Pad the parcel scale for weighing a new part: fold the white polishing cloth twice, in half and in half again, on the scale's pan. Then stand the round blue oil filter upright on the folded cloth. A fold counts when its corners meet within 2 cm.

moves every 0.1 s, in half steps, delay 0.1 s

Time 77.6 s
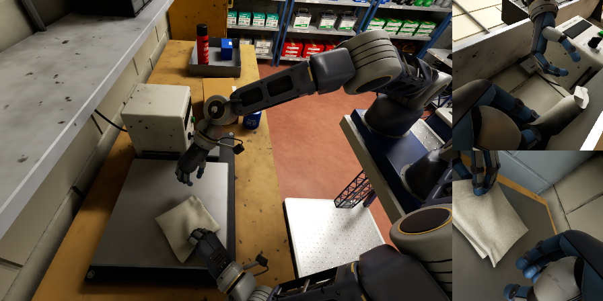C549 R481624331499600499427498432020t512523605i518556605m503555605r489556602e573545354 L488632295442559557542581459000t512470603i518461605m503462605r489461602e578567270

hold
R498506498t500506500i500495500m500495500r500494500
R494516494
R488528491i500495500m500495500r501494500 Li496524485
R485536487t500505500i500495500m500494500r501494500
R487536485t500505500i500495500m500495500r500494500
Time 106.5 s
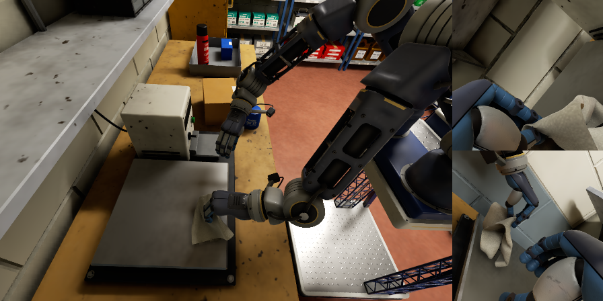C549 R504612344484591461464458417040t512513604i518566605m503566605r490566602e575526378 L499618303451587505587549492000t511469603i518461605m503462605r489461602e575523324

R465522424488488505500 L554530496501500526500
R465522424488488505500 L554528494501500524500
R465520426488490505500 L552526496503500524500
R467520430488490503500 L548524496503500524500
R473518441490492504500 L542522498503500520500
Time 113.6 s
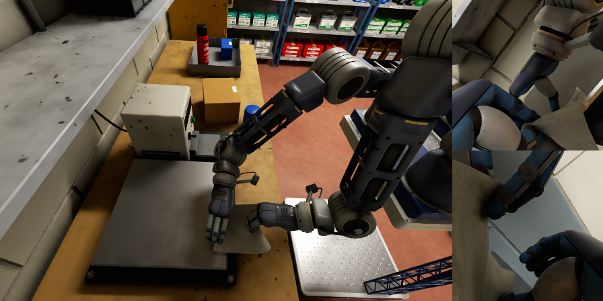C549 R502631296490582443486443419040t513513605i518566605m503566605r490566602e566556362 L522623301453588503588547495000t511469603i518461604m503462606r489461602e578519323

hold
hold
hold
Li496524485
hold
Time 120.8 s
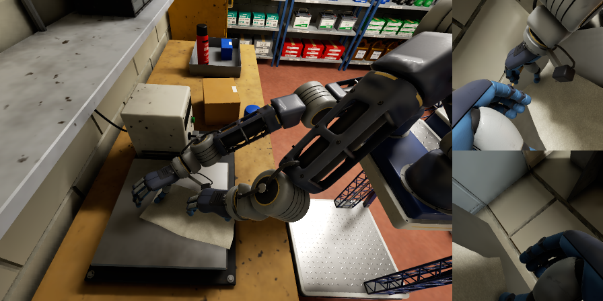C549 R450631316452582468431442456041t512513604i518566605m503566605r490566602e562580366 L496616303490599503595510470070t513502604i518419605m503420606r489419602e579519320

R513474513502500498500t499483499i500510500m500510500r500510500
R523460517502498498500t499485499
R537450528502496496500t500494500
R548450538504496494500t501497500i500507500m500508500r500508500
R558448545506494490500t502493499i500514499m500515500r500512500e526388509
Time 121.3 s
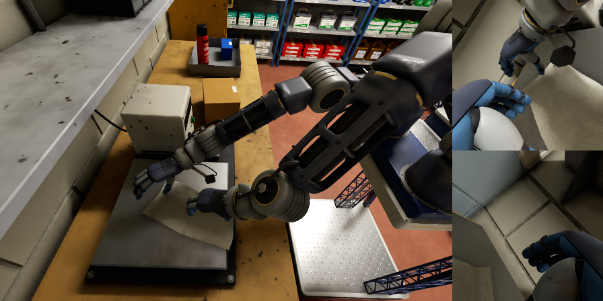C549 R456623321454583469431445454067t511496604i518575605m503575605r490576602e564557368 L496616303490599503595510470070t513502604i518419605m503420606r489419602e579519320

R564452549509494488500t501493499r500511500e527396515
R568452553511492486500r500508500e531402527
R570454557511492484500t500498500r500504500
R572454557511492484500 L500500502
R572456555511492484500 L496502504
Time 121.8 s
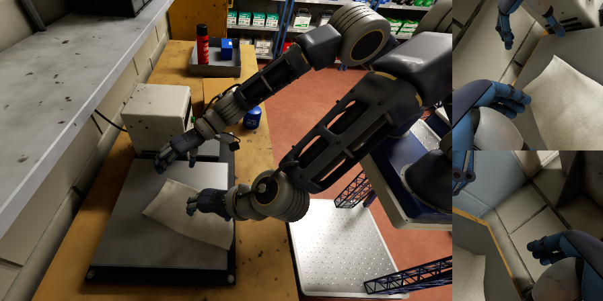C549 R474610335466590474428457445081t512489603i518589604m503590605r489589602e573529374 L496616303490599503595510470070t513502604i518419605m503420606r489419602e578519320

R568460551513492485500 L486508507498502498500
R564464549513492487500 L475514513498502496500
R560468547511492486500 L463522516498502494500
R558470545511494486500 L455526518498502494500
R556472541511494488500 L455526518498502494500
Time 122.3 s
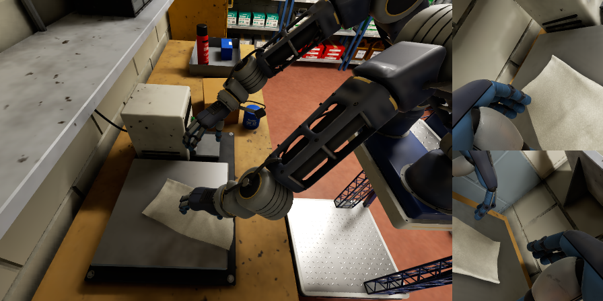C549 R492600349479596482428473436081t513489603i518589604m503590605r489590602e585513381 L488620306494600502595506468070t513502604i518419605m503420606r489419602e572527322

R551474534508494490500 L459522518498502494500
R539480526506496492500 L469516513498500496500
R525488517504498494500 L482510509498500498500
R514494509 L492504506
hold
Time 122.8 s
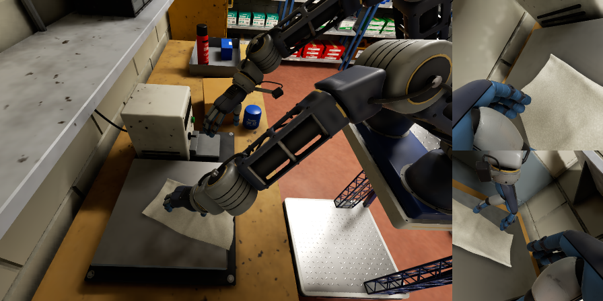C549 R502596357487598488429482432081t513489603i518589604m503590605r489590602e591507382 L480625309499600501594502467070t513502604i518419605m503420606r489419602e567536326

hold
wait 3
R502498498 L502498498
hold
hold
R502498500
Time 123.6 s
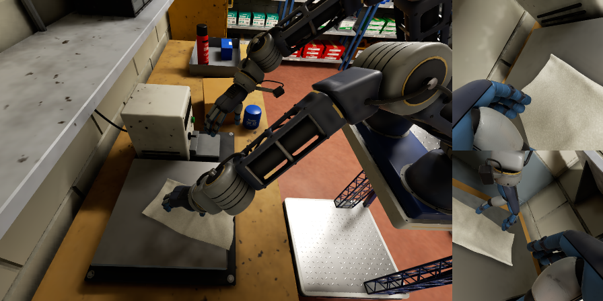C549 R502596357487598488429482432081t513489603i518589604m503590605r489590602e591507382 L479625309498600501594502467070t513502604i518419605m503420606r489419602e567536325

hold
L504500502
R502498500 L505508516496502502500
L507520530492504504500
L505528524
L504532508
L502524500
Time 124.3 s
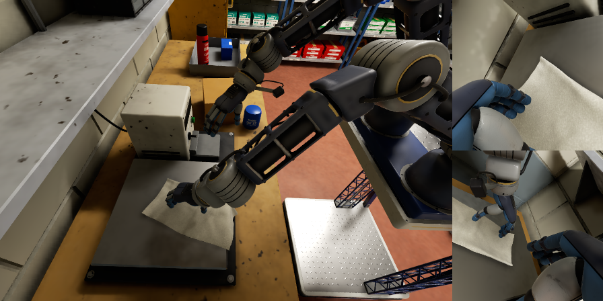C549 R502596356487598488429482432081t513489603i518589604m503590605r489590602e591507382 L480631314497600497594502465070t513502604i518419605m503420606r489419602e566538327

L502512500
L502506500
L502506500
L502506500
L502506500
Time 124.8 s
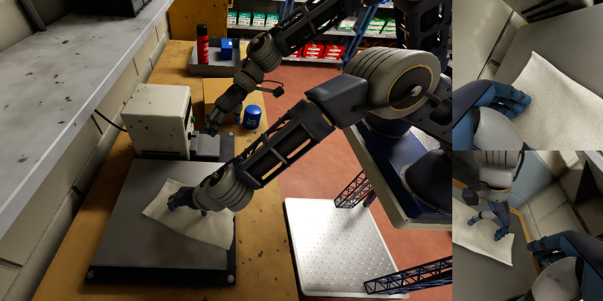C549 R502596357487598488429482432081t513489603i518589604m503590605r489590602e591507382 L480634314497600497594502465070t513502604i518419605m503420606r489419602e566540327

L502506500
L502506500
L502508500
Lm501499500
L504506498t500498501
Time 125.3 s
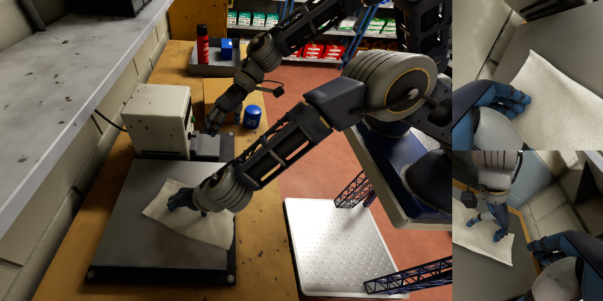C549 R502596357487598488429482432081t513489603i518589604m503590605r489590602e591507382 L480635314497600497594502465072t513504604i518419605m503420605r489419602e565540327

Lt500492501i500505500m500505500r500505500
Lt500493500m500505500
Lt500495500i500505500r500505500
Lt500494500i500505500m500505500r500505500
Lt500493500i500505500m500505500r500505500
Li500505500m500505500r500505500
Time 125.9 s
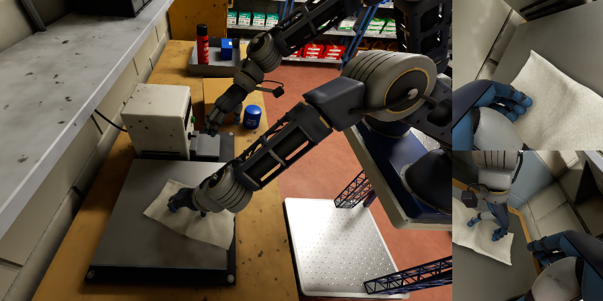C549 R502596357487598488429482432081t513489603i518589604m503590605r489590602e591507382 L480635313497600497594502465063t513501604i518425605m503425605r489425602e565540327

Lt500493500i500505500m500505500r500505500
Lt500493501i500505500m500505500r500505500
L504504500t500493501i500505500m500505500r500505500
Lt501493501i500505500m500505500r500505500
L504506502i500505500m500505500r500505500
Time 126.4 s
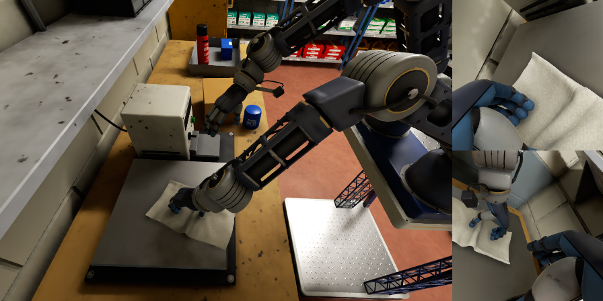C549 R502596357487598488429482432081t513489603i518589604m503590605r489590602e591507382 L480635313497600497594502465050t512495604i518432605m503432605r489433602e565540327

Li500505500m500505500r500505500
Li500505500m500505500r500505500
Li500505500m500505500r500505500
L502506500t501500500i500505500m500505500r500505500
Li500505500m500505500r500505500
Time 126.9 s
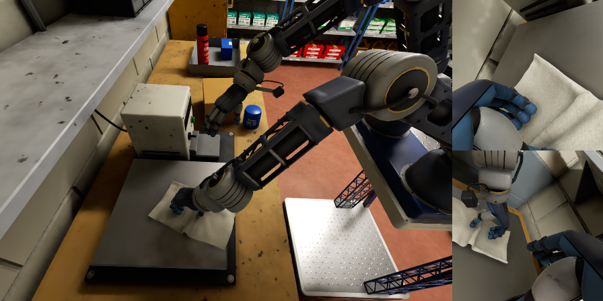C549 R502596357487598488429482432081t513489603i518589604m503590605r489590602e591507382 L480635313497600497594502465042t512494605i518439605m503440605r489440602e565540327

Li500505500m500505500r500505500
Li500505500m500505500r500505500
Li500505500m500505500r500505500
Li500505500m500505500r500505500
Li500505500m500505500r500505500
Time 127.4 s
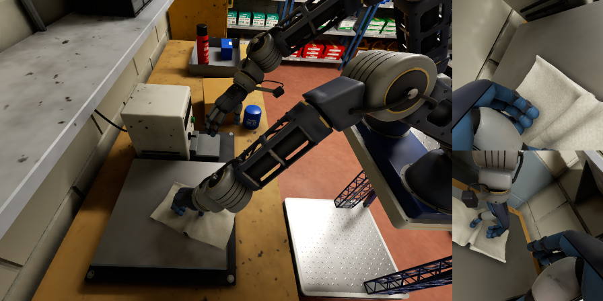C549 R502596357487598488429482432081t513489603i518589604m503590605r489590602e591507382 L480635313497600497594502465036t512495604i518446605m503447605r489448602e565540327

Li500505500m500505500r500505500
Li500505500m500505500r500505500
Li500505500m500505500r500505500
Li500505500m500505500r500505500
Li500505500m500505500r500506500
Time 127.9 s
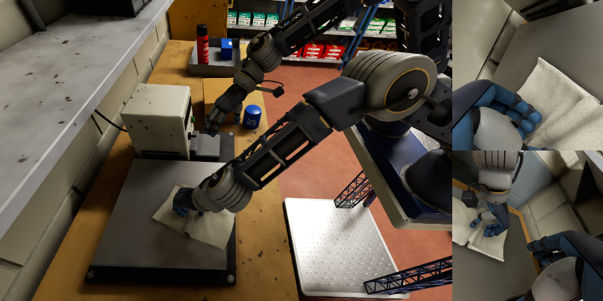C549 R502596357487598488429482432081t513489603i518589604m503590605r489590602e591507382 L480635313497600497594502465029t512495604i518453605m503454605r489455602e565540327

Li500505500m500506500r500506500
Li500505500m500506500
Li500505499
Lt501484499i500504498m500502498
Lt503467494i499512494m501506496
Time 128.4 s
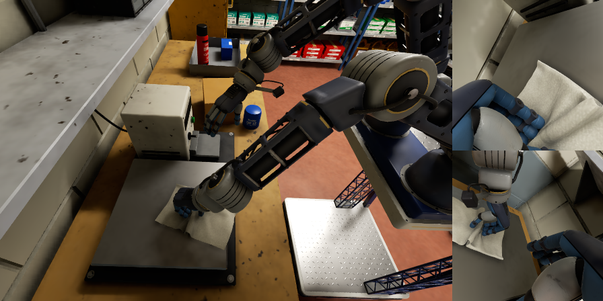C549 R502596357487598488429482432081t513489603i518589604m503590605r489590602e591507382 L480635313497600497594502465021t512494604i518461605m503462605r489462602e565540327

Lt505453485i497519489m501510494
Lt505457481i497520488m501511494
Lt505463482i497520487
L504508502t505462481i497519487
Lt505460480
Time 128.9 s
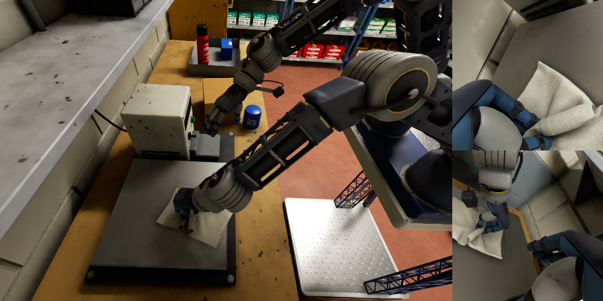C549 R502596357487598488429482432081t513489603i518589604m503590605r489590602e591507382 L480635313497600497594502465001t513478604i517466603m504464604r489462602e565540327

hold
Lt505460479
L504508500
L502498500
L502494500
L504490502
L504472502502502502500
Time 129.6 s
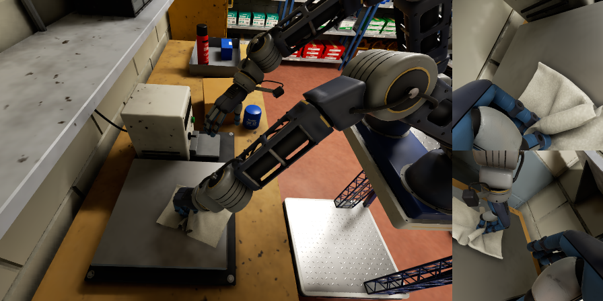C549 R502596357487598488429482432081t513489603i518589604m503590605r489590602e591507382 L480635313497600497594502465000t513477604i517464603m504464605r489462602e566540327

L502454502502504502500
L500444500502504500500t505461479
L500440502504504500500
L502440504504506502500
L502442504504506502500
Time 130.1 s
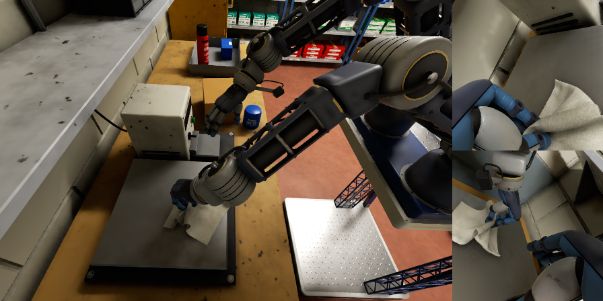C549 R502596357487598488429482432081t513489603i518589604m503590605r489590602e591507382 L480622314496600500592504462000t513477604i517464603m504463605r489462602e569532327

L498446506504510502500
L495450512504516502500
L491454520504522504500t505461479
L489460528506530508500
L487468533506534508500
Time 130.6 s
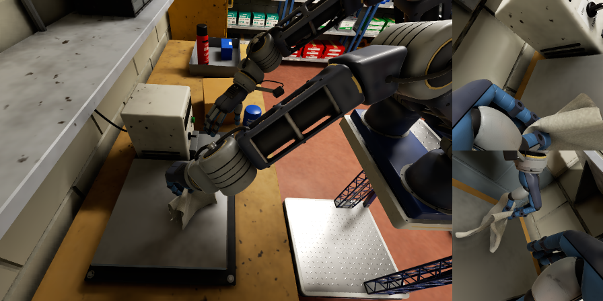C549 R502596357487598488429482432081t513489603i518589604m503590605r489590602e591507382 L478608318493600504585508448000t513476604i517464603m504463605r489462602e571530325

L485474533506534508500
L482484541506536506500
L480496543506536506500
L478504547506536506500
L480510545508534504500
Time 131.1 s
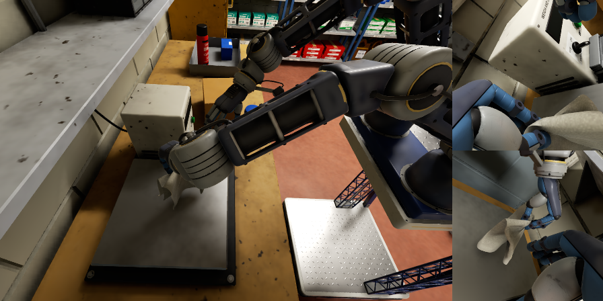C549 R502596357487598488429482432081t513489603i518589604m503590605r489590602e591507382 L472604329489599513562517424000t513476604i517464603m504463605r489462602e565541322

L491518530510526506500
L500526510514518509500
L508532490520512511500
L517542473523504513500
L522544465523500513500
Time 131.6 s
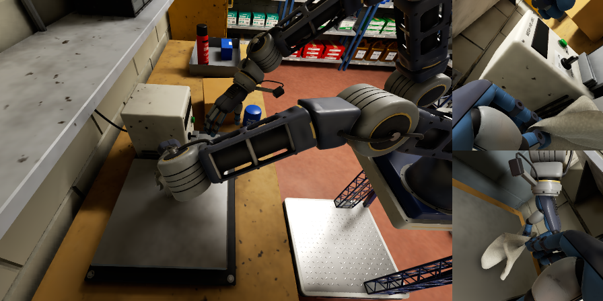C549 R502596357487598488429482432081t513489603i518589604m503590605r489590602e591507382 L470611333485595528545532416000t514476604i517463604m504463605r489462602e562552314

L524546461523500513500
L524544461523500513500
L524538461523500513500
L524532459523500513500
L526530457525500513500
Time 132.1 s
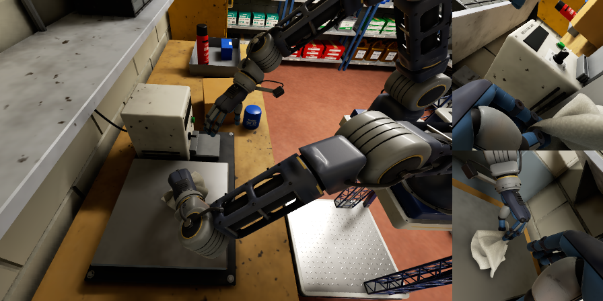C549 R502596357487598488429482432081t513489603i518589604m503590605r489590602e591507382 L476623323474584548539555426000t514475604i518463604m504463605r489462602e563560301

L526528457525500513500
L526528459523500513500
L524526461522500511500
L522524463520500511500
L517518473516500509500
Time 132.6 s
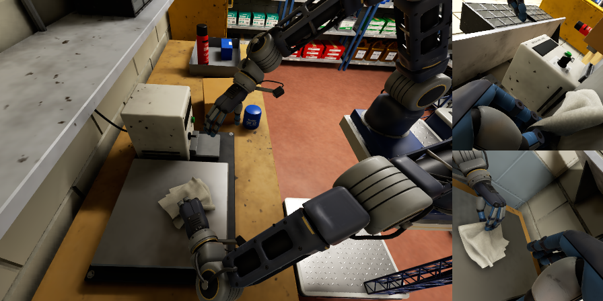C549 R502596356487598488429482432081t513489603i518589604m503590605r489590602e591507382 L482631312465567565532574441000t514475603i518463604m504463605r489462602e566574289

L511510484510502504500
L506504492504500502500i496522486
hold
L504498502500500500500
L502498502
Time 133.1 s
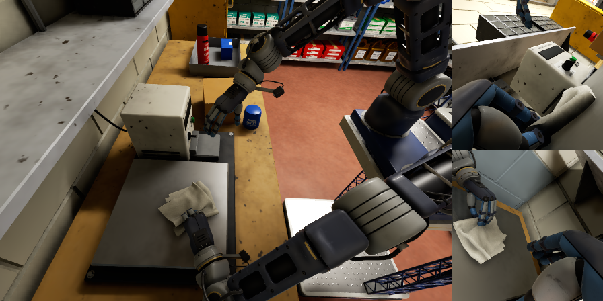C549 R502596356487598488429482432081t513489603i518589604m503590605r489590602e591507382 L483633308462562569529579446000t514475603i518463604m504463605r489462602e567578287

hold
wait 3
L502498502
L502498504
hold
hold
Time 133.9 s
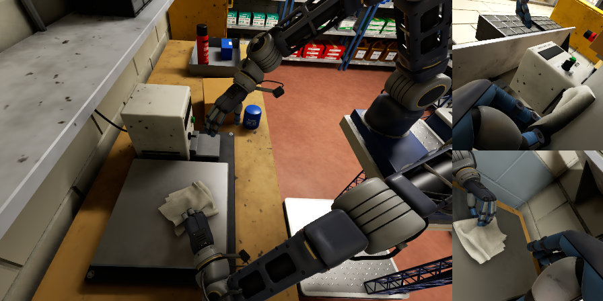C549 R502596357487598488429482432081t513489603i518589604m503590605r489590602e591507382 L483633309463562569529579445000t514475603i518463604m504463605r489462602e567579288

hold
L500490506496500498500
L495480514490500494500
L489464524480500491500
L485454529475500487500
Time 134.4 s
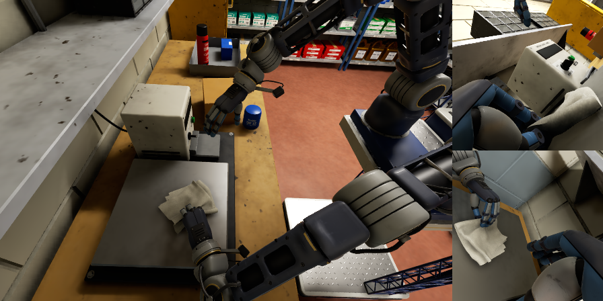C549 R502596357487598488429482432081t513489603i518589604m503590605r489590602e591507382 L482629311466569564532573439000t514475603i518463604m504463605r489462602e565571290

L482448535471502485500
L482446537469502483500e496430546
L482444539469500483500
L482444537469500485500
L482444535473500487500
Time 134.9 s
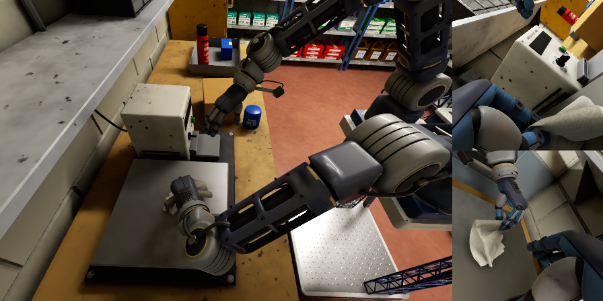C549 R502596356487598488429482432081t513489603i518589604m503590605r489590602e591507382 L477616321478588541541547422000t514475603i518463604m504463605r489462602e564552304

L485444533475500487500
L485446533475500487500
L487450531476500489500
L491464524482500491500
L495476514488500493500
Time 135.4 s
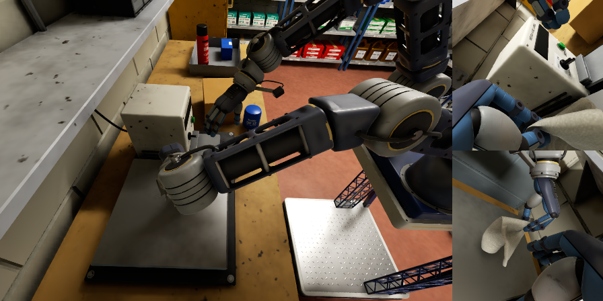C549 R502596357487598488429482432081t513489603i518589604m503590605r489590602e591507382 L473603328489597521545524414000t514475603i518463604m504463605r489462602e563547315

L500488506
L502496502
hold
hold
hold
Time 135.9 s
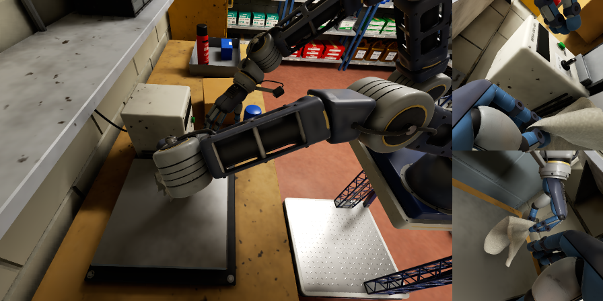C549 R502596357487598488429482432081t513489603i518589604m503590605r489590602e591507382 L472602329490598519546521414000t514475603i518463604m504463605r489462602e563547316

L504498500
hold
hold
hold
hold
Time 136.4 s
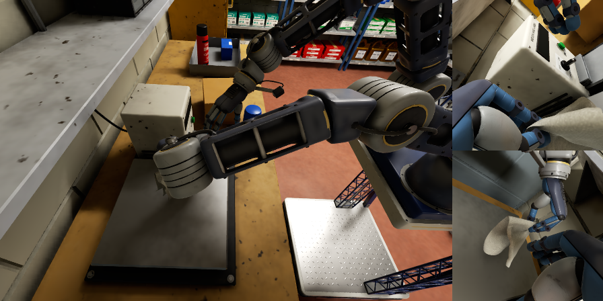C549 R502596357487598488429482432081t513489603i518589604m503590605r489590602e591507382 L472602329490598519546521414000t514475603i518463604m504463605r489462602e563547316

hold
hold
hold
hold
hold
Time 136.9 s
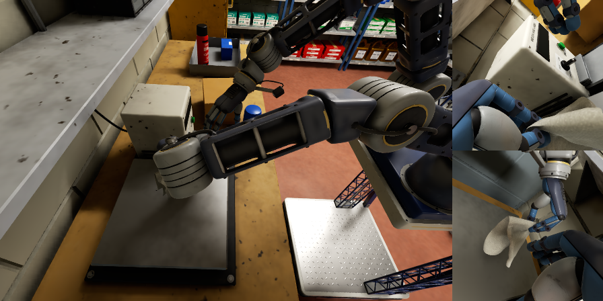C549 R502596357487598488429482432081t513489603i518589604m503590605r489590602e591507382 L472602329490598519546521414000t514475603i518463604m504463605r489462602e563547316

hold
hold
hold
hold
hold
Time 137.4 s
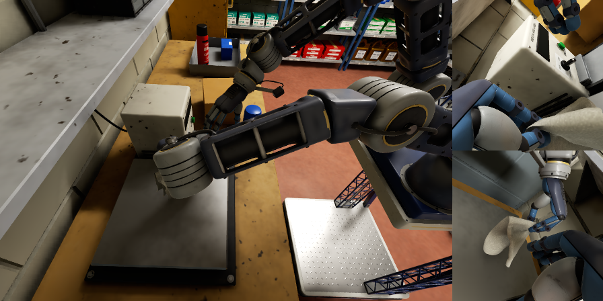C549 R502596357487598488429482432081t513489603i518589604m503590605r489590602e591507382 L472602329490598519546521414000t514475603i518463604m504463605r489462602e563547316

hold
hold
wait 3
R500502498496502500500t500510501i500490501m500489500r500490500 L502498496
R496506492490506498500t500512501i500488501m500488500r500488500 L502498490
R491514486482512495500t500512501i500487501m500488500 L503498480
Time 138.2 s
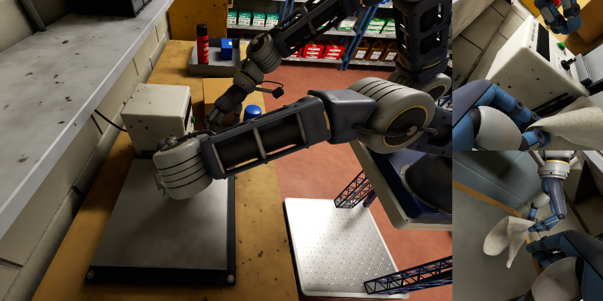C549 R501597356488598484427480434072t513497605i518581606m503582605r490582603e590508382 L472602328490598519546521414000t514475603i518463604m504463605r489462602e563548315

R485520479476516495500t500512500i500489500m500488500r500489500 L505498472
R483522477472518495500t500512500i500489500m500488500r500489500 L505498470
R483524477472518495500t500512500i500490500m500488500r500489500 L505496468
R483526475470520495500t500505500i500499500m500499500 L505496468
R483526473470520495500t501518497i500491499m500495499r500495500 L503498472
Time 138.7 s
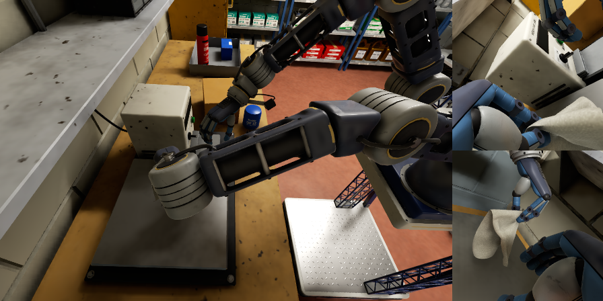C549 R496603348488592462416470454041t513513605i518566606m503566605r490567603e583515384 L473602319490598519546521414000t514475603i518463604m504463605r489462602e563550311

R483526475470520495500t500503500i500497500m500498500 L503500480
R483526473470520495500t501518496i500487497m500491498 L505498488
R483526473470520495500t500494501i500501500m500499500
R483526473470518495500
R483526475470518495500
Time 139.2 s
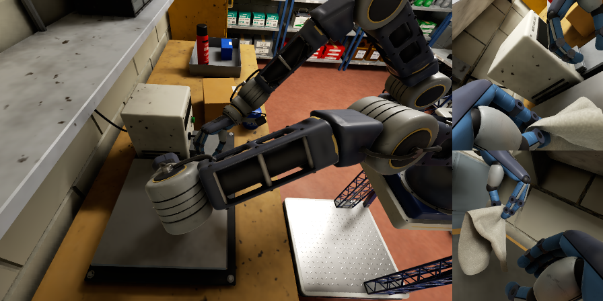C549 R491611340484579440408466480030t513520604i518561605m503563605r490564603e575524383 L473602316490598519546521414000t514475603i518463604m504463605r489462602e563551309

R483526475470520495500
R485524475472520495500
R487522475474518495500
R491518484480512495500
R494510490488508497500
